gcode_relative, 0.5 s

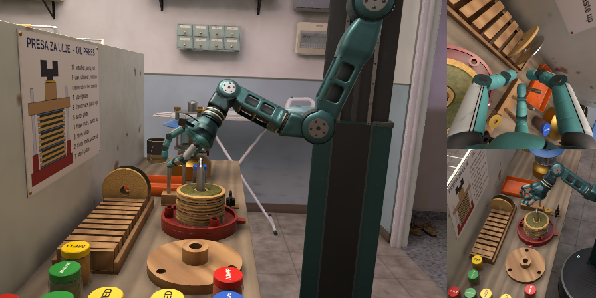R 208 -487 131, 9 -69 -72, -86 -41 29, 22, tips 0 -19 152, 17 10 152, -17 10 153. Base. Camera 1172 -85 374, -95 -25 -20, -26 96 4

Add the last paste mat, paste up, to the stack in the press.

G91 G1 X25.8 Y-49.8 Z-26.7 A3.8 B-14.4 C-9.8 S21.6
